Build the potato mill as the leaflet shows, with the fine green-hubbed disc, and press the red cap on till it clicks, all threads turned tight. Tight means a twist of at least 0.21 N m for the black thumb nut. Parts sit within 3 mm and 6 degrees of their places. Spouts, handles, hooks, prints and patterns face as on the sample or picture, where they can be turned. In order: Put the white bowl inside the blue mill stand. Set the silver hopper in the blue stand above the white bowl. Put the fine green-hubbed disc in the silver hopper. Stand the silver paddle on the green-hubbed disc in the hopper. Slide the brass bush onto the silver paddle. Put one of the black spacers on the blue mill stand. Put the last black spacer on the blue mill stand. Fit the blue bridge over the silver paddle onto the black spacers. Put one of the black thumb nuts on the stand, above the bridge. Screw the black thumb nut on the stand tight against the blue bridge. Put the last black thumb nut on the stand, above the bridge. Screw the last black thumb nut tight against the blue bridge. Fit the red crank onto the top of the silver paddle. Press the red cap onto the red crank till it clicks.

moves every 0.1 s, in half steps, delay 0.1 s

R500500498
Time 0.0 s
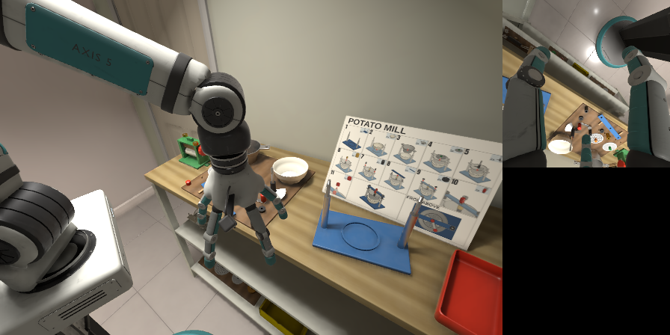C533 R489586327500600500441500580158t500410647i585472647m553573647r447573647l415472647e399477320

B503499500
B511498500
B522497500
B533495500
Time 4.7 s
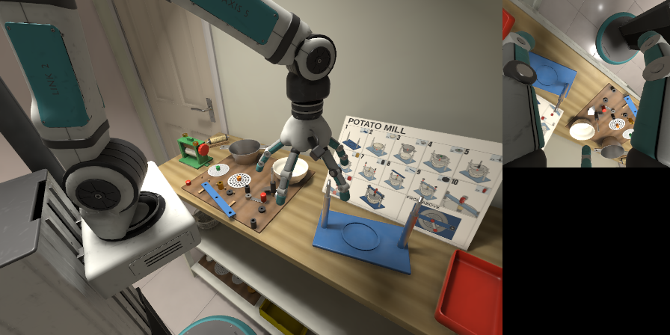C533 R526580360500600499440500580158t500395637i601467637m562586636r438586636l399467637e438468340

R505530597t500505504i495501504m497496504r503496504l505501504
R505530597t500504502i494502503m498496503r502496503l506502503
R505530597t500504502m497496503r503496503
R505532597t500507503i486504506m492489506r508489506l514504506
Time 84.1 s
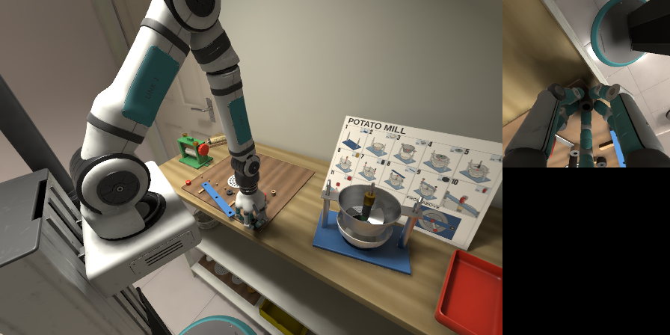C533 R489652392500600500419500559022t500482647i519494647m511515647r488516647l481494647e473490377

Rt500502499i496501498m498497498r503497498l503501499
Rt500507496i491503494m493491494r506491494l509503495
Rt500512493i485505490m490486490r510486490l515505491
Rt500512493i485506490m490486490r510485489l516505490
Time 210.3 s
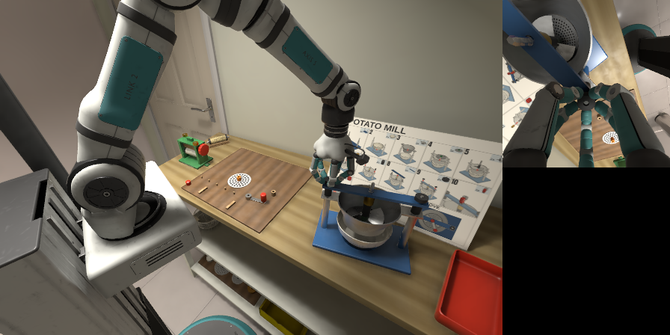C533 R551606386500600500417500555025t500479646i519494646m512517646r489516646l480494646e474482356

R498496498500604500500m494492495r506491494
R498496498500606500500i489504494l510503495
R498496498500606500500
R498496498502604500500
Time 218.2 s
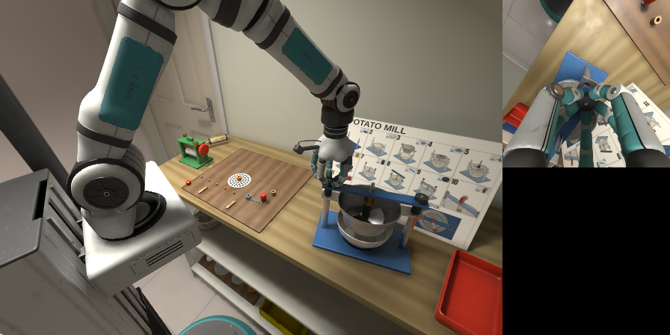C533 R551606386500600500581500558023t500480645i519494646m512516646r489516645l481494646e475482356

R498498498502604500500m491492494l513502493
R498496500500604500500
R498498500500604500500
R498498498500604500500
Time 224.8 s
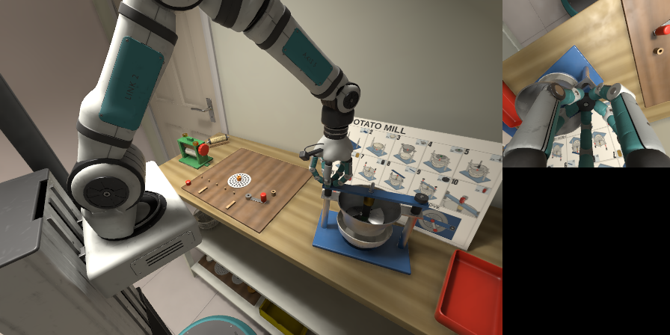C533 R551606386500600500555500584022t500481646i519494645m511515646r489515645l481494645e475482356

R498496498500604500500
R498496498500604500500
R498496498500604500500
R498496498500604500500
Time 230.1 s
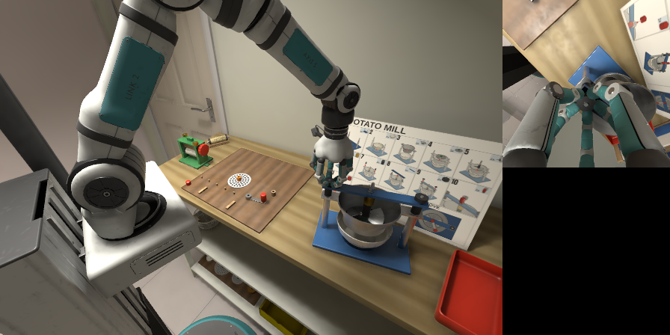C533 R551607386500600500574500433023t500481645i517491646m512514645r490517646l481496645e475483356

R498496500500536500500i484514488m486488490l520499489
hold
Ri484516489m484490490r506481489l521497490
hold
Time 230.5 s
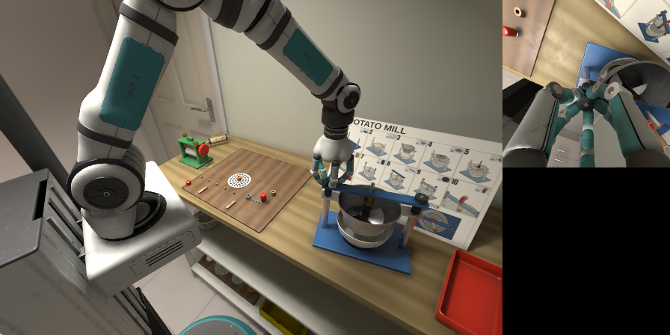C533 R551607386499600500547500411023t500481645i517490645m514513645r492518645l481498645e475483356

R498496498502528498500t500510495i484517489m483490490r505480489l521495490
R498496498500572498500
R498496498500574500500
R498496500500540500500i483517487m483490490l521495489
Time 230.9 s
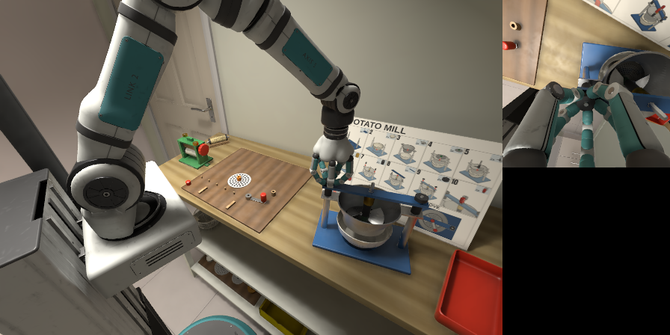C533 R551607386500600500524500403022t500481645i518491646m513514645r490517645l481497646e475482356

Rm482491490l522493488
R498496500t500511494i482510488m481493490r506483490
hold
Rt500506497i490505494m492495495r503491495l511499495
R498494500t500500501i499500500m500499500r500499500l500500501
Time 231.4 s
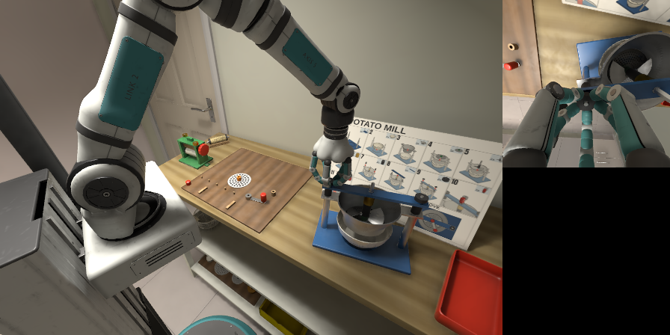C533 R551607386500600500507500400022t500480645i519496646m514513645r490516645l481497645e475482356

Rt500499500i501500500m500501500r499500500l499500500
Rm500501500r499500500
Rt500499499i501500499l500498499
Rm500501499r499500499l500498499
Rt500495500i505498500m502504500r497503499l496497500
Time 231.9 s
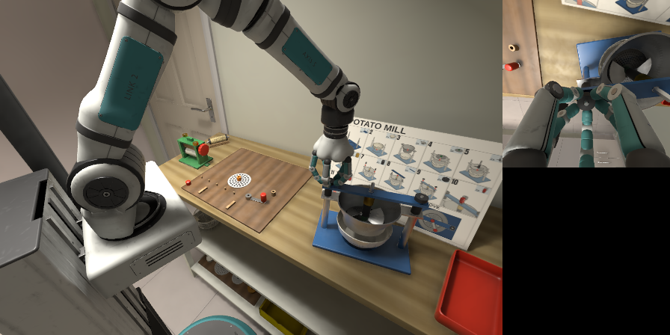C533 R551606386500600500506500400027t500479646i521496646m516514646r489518646l478498646e475482356

Ri505497500m501507500r495505499l494495500
Rt500495501i505497501m501508501r495504501l495494501
Ri503497501m500505501l497496501
hold
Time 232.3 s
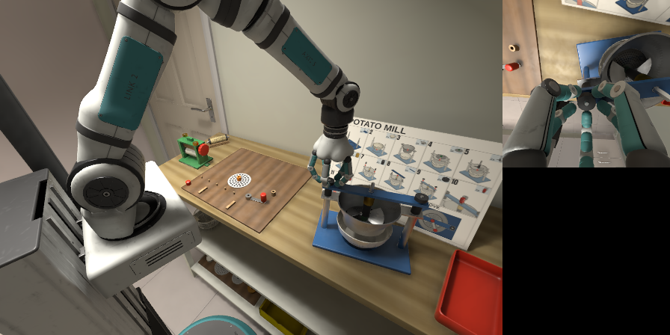C533 R551606387500600500506500400036t500474646i525493646m517520646r485522645l474493646e475482356

hold
hold
hold
R498500496m499501500
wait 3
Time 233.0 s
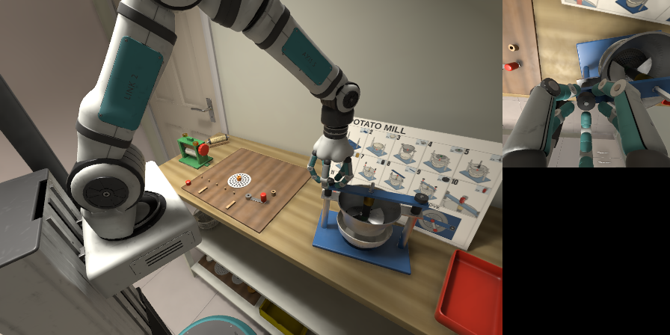C533 R551606386500600500506500400040t500472646i527492647m516523646r483523646l473492647e475482356

R498484498
R496470502500498500500
R479458512500486500500
R457456525500472500500
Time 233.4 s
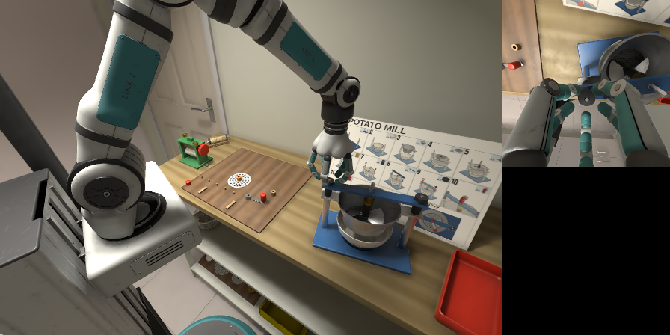C533 R550602387500600500508500400040t500472646i527492647m516523646r483523646l473492647e473481355

R435476539500466500500
R422500549500466500500
R417518553500466502500
R415528553502466502500
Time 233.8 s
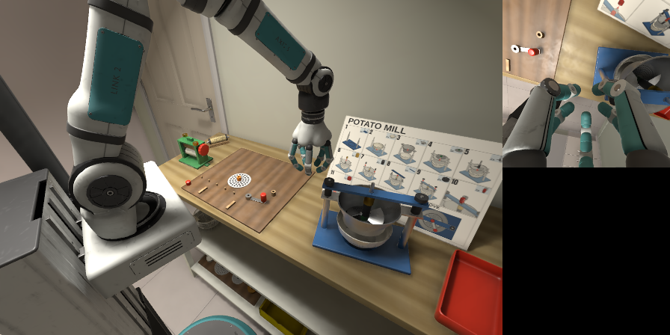C533 R535599396501600500533499406040t500472646i527492647m516523646r483523646l473492647e464477356

R418536551502468500500
R418540549500470500500
R418542549500470500500
R420546549502472502500
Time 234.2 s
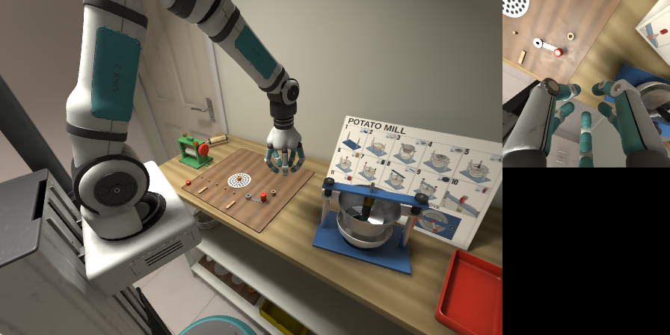C533 R517608408500600499555499417040t500472646i527492647m516523646r483523646l473492647e459476361

R422550547502472502500
R424552546502472500500
R426554546502470500500
R428556544502470500500
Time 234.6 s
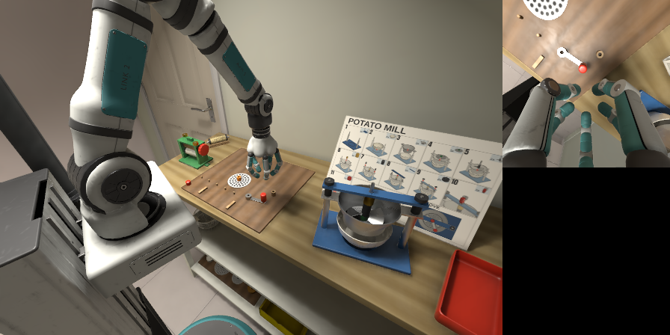C533 R500619420500600500572499431040t500472646i527492647m516523646r483523646l473492647e457478369

R431562540500472500500
R437566537500472502500
R452564529502474502500
R468558516502478500500
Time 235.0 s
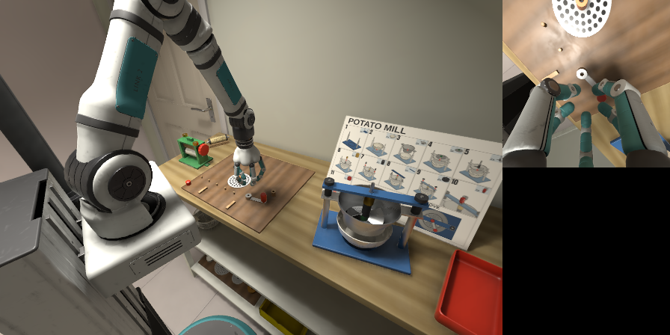C533 R486634429500600499586499448040t500472646i527492647m516523646r483523646l473492647e457484381

R483542504502486500500
R494526499
R500510498
hold
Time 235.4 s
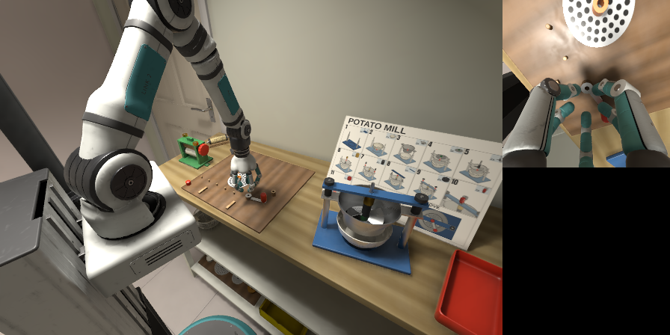C533 R483642431500600500590500456040t500472646i527492647m516523646r483523646l473492647e458490389

hold
hold
hold
R500498496
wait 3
R502508498
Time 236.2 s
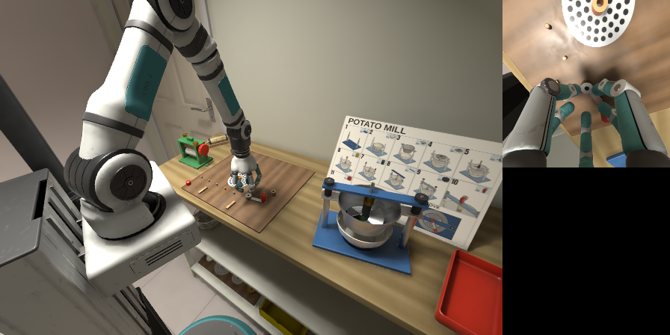C533 R483642431500600500590500456040t500472646i527492647m516523646r483523646l473492647e458490389

R502520498
R500528498
R500532498
R498534496
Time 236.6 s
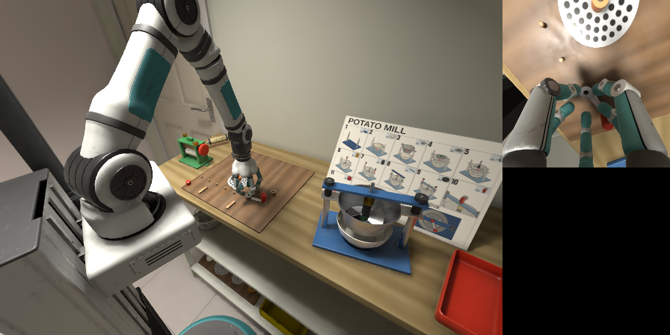C533 R483647431500600500590500456040t500472646i527492647m516523646r483523646l473492647e460493391

R498534496
R500528498
R500520498
R498510496
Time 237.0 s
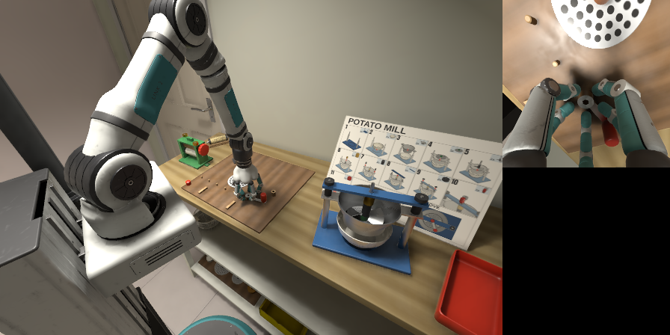C533 R483654431500600500590500456040t500472646i527492647m516523646r483523646l473492647e462498395

hold
hold
Rt500503500i496501500m499497500r502498500l503501500
Rt500506500i493502500m497495500r504495500l507502500
Rt500509500i490503500m495492500r506492500l510503500
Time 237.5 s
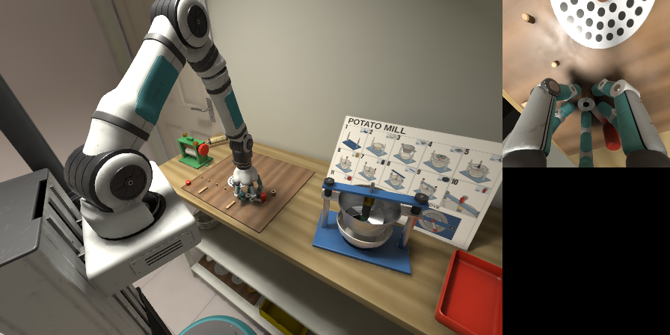C533 R483655431500600500590500456037t500474646i525492647m516522646r484522646l474492647e463499396

Ri494502500m494492500r506492500l507502500
Ri494502500m497496500r503496500l506501500
Rt500500499i498501499m499499499r501499499l502500499
Rt500508495i486505492m492490492r509489492l513504492
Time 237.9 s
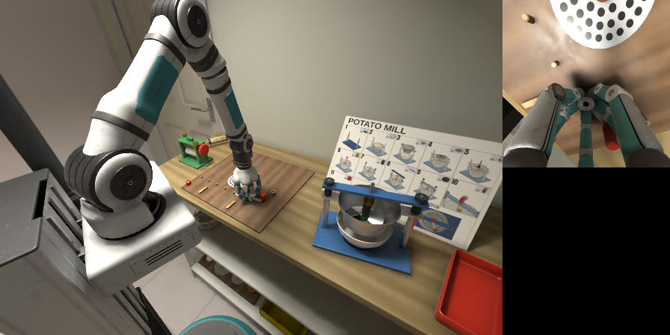C533 R483655431500600500590500456024t500481647i518494648m512516647r488516647l482494647e463499396

Rt500517490i475508482m484480483r516479483l524508483
Rt500522486i469510476m480475477r521474476l531510477
Rt500519488l529509478
Rm479478479r522477478
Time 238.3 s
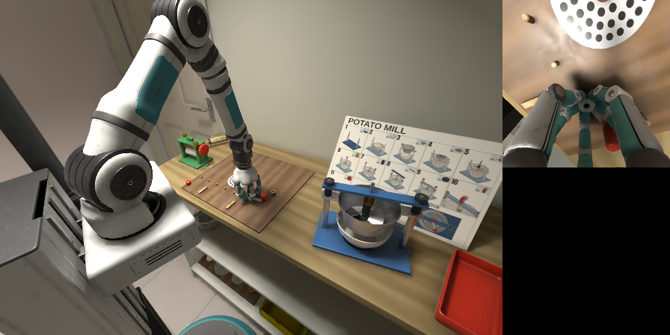C533 R483655431500600500590500456018t500485644i516496645m513513645r487513645l484495645e463499396

Rr522478478
Ri470508478
Rm478479479l529508479
hold
R500492498
R500482496r523479477
R500464496
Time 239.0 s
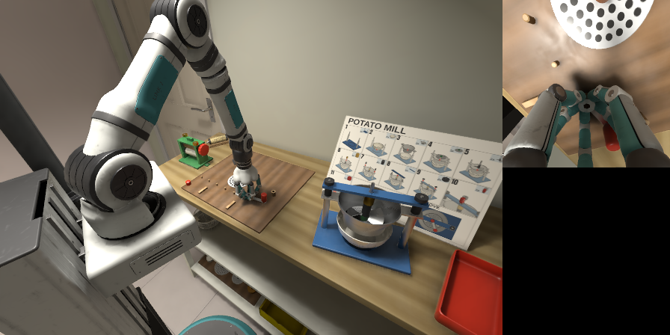C533 R483654431500600500590500456018t500485644i516496645m512513645r487513645l484495645e463499396

R500440496500502500500
R505418495500506500500t500517489i470507478m477480479r524479477l529507479
R516404488500510500500
R529402479500514500500
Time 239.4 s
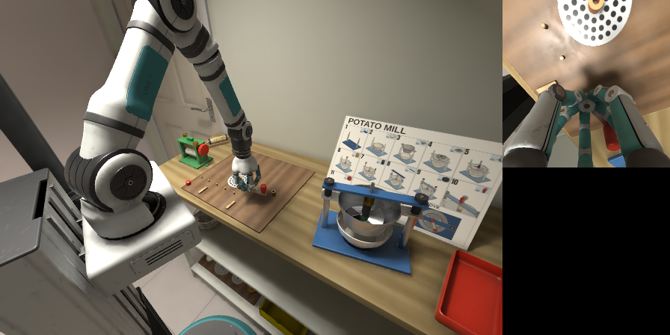C533 R484640431500600500588500453018t500485644i516496645m512513645r487513645l484495645e459490389

R541408473500518500500m476480479r525480477
R552416466498518500500
R561422463498518500500
R565428459500520500500m475481478r526480476
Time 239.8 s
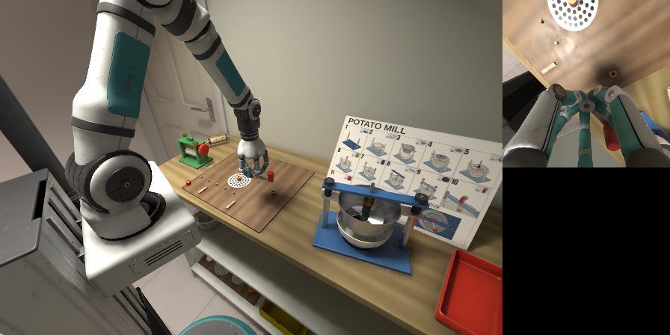C533 R494621425500600500581500442018t500485644i516496645m512513645r487513645l484495645e455480374

R570434456500520500500
R574438452498520498500r526481477l529506479
R576444452498522498500
R576450450500522500500
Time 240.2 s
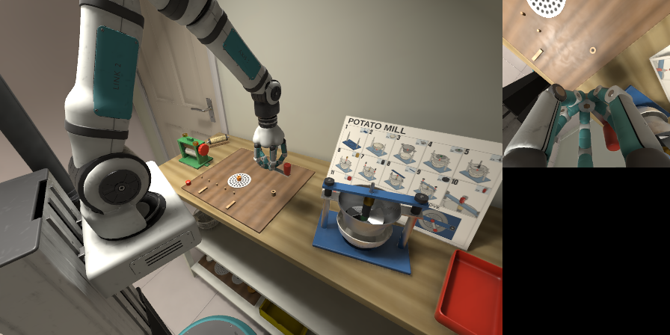C533 R510607415500600500571500430018t500485644i516496645m512513645r487513645l484495645e455475364

R580454449500522500500i470506478m474482478r527481477
R583456447498522500500
R583460447498520498500
R585464447500520498500m473482478r528482476
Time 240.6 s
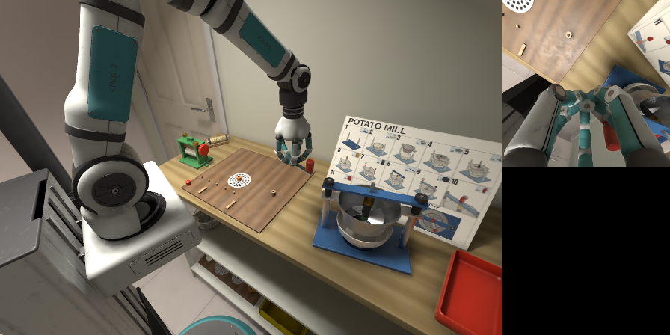C533 R528597404499600500558501419018t500485644i515496645m512513645r487513645l485495645e459475358

R585468445500522500500
R585472445498524500500
R587476446498524498500
R587482444500524498500
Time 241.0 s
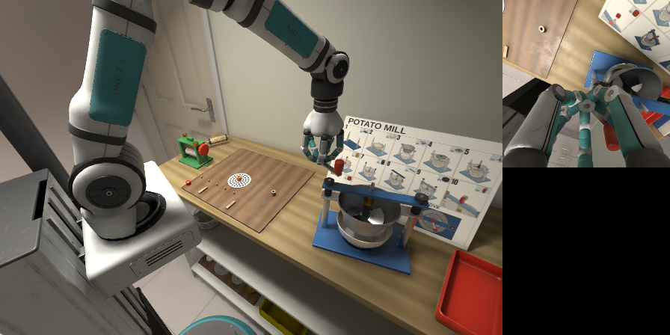C533 R547591393499600500543501410018t500485644i515495645m512513645r488513645l485495645e466477356

R587486444500524500500t500516490m472483478r529482476l528506480
R587492446498524500500
R587500446498526498500
R574514452500528498500
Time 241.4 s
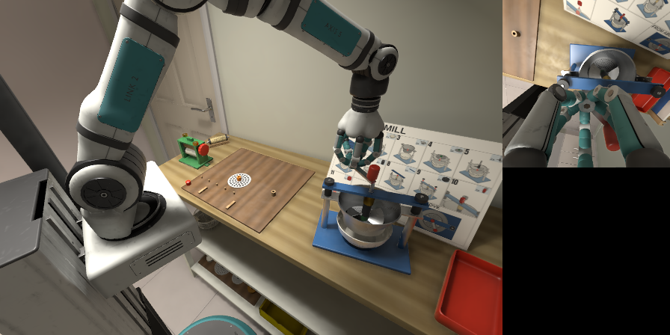C533 R567589381499600500526500403018t500485644i515495645m512513645r487513646l485495645e477483353

R555530464500526498500
R531534477498518498500i471506479m471484478r530482475
R511528491
R498516498
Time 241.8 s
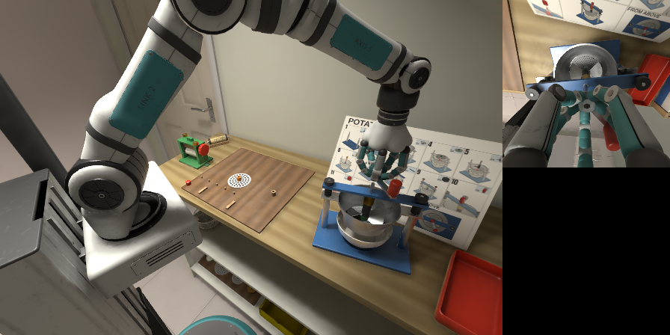C533 R578595374500600500510500400018t500485644i515495645m512513645r488513646l485495645e487490352

hold
Rt500515491m470484477r531483475
hold
hold
hold
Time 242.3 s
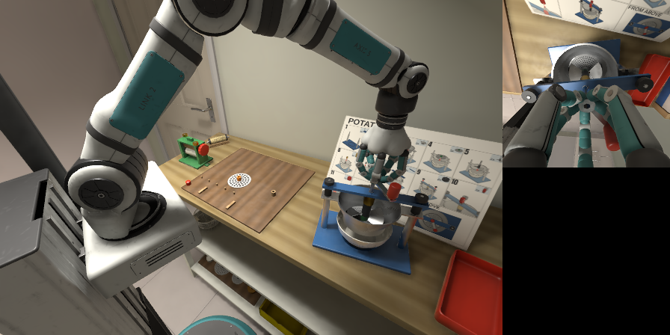C533 R578597375500600500510500400018t500485644i515494645m512513645r488513646l485495645e487491352

R498498500
R496498500
R496498500m469485477r532483474l527506481
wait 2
R496504500
R496510500i472507480m468485477
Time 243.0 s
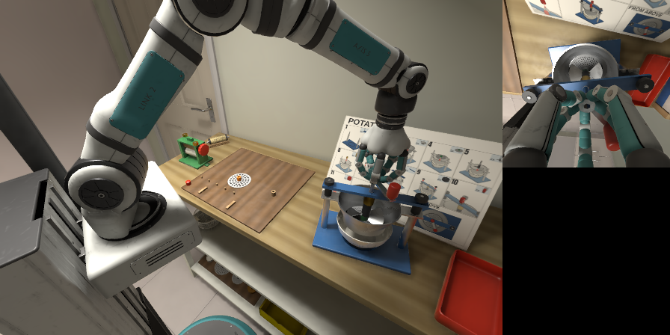C533 R577597375500600500510500400018t500485644i515494645m512513645r488513646l485495645e487491352

R496514500
R496514500
hold
R498500500
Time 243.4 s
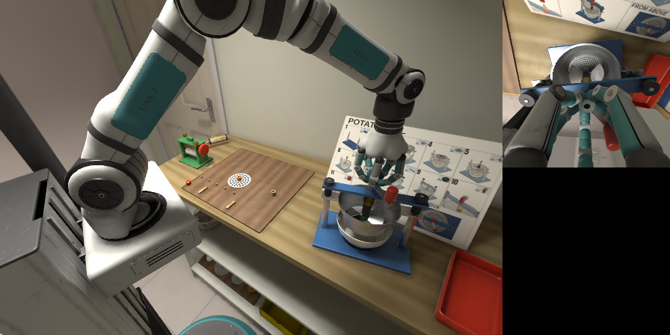C533 R577600375500600500510500400018t500486644i514495645m512513645r487513646l485494645e488492353

hold
Rt500514492i473508480
R498498498
R498506498
R498516498
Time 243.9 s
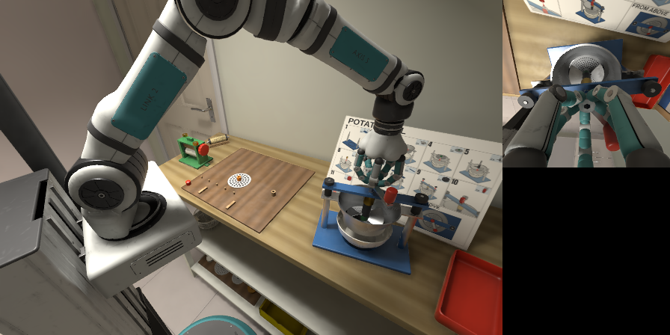C533 R577601375500600500510500400018t500486644i515495645m512514645r487513646l485494645e488492353

R498522498
R498522498m469484476l526508481
R496518498
R496510500t500510494i479506487m476485482r526483480l520506487
